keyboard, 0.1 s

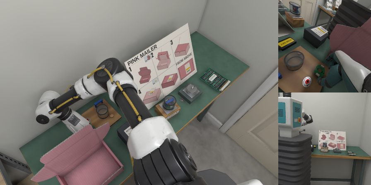R -227 855 357, 9 98 15, 79 2 -61, 36, tips 15 12 124, 15 82 125, 7 44 74, -10 40 66, -21 39 59. Base. Camera 1738, 1 84 54, 100 -1 0

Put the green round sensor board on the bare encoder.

> d2 f6 l1
